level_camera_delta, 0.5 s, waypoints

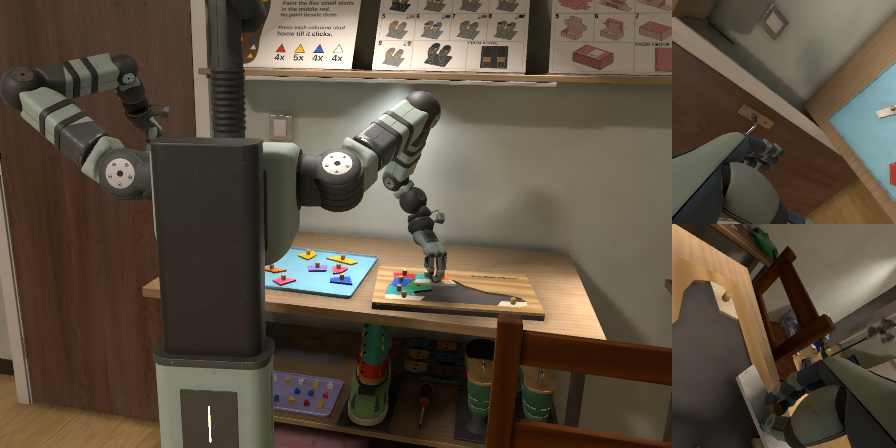R 254 511 1390, 2 100 -2, 38 -3 -93, 7, tips 13 27 105, 21 46 106, 6 47 105, -9 35 53. L -479 248 1571, 0 100 0, -7 0 -100, 81, tips 13 10 103, 18 -89 104, 3 -89 105, -11 -90 102. Base. Camera 1364, 0 26 96, 100 -2 0

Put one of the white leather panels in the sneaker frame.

R522526479501528499493t501504499i499497499m500499500r500500500 L501500500 B500500500
